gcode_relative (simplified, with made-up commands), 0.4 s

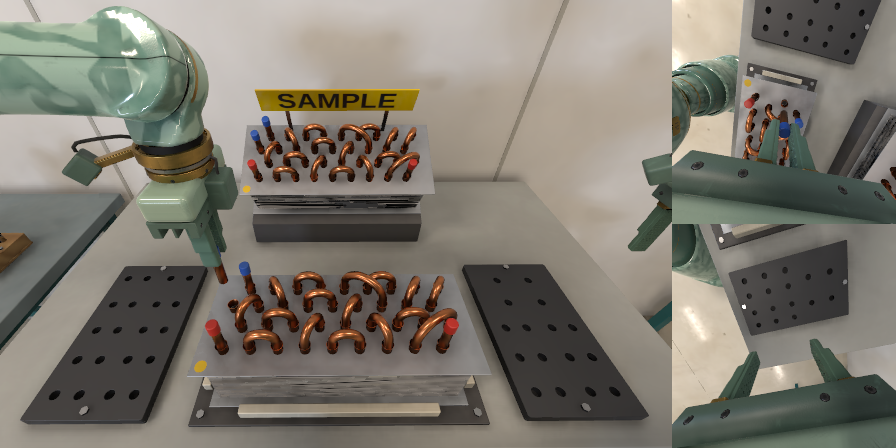R 444 -436 223, -1 0 -100, 100 1 -1, 70. L 446 156 248, 0 0 -100, 100 1 0, 14. Base. Head 0 41. Camera 174 0 525, 76 0 -65, 0 -100 0

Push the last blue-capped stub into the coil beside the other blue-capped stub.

T2 G91 G1 X-0.2 Y-1.1 Z-6.5 A0.0 B0.0 C0.0 S0.0
